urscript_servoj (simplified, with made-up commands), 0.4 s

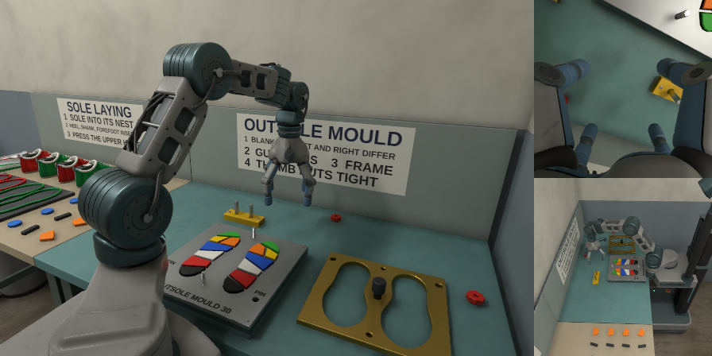R joints -38 52 31 78 0 71 -82, 626 -3 110, 0 0 -100, 37 93 0, 122, tips 0 -70 158, 71 0 158, 0 71 158, -71 0 158. Torso joints 516. Base. Camera -138 -315 450, 84 42 -34, 44 -90 0
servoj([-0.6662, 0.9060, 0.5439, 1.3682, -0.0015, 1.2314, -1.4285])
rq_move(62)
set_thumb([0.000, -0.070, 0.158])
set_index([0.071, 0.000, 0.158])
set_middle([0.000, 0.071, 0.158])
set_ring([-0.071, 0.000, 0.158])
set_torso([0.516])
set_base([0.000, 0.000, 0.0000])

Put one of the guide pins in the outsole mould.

servoj([-0.7347, 0.9052, 0.5216, 1.4023, 0.0018, 1.2183, -1.2131])
rq_move(119)
set_thumb([0.000, -0.050, 0.158])
set_index([0.052, 0.000, 0.158])
set_middle([0.000, 0.052, 0.158])
set_ring([-0.052, 0.000, 0.158])
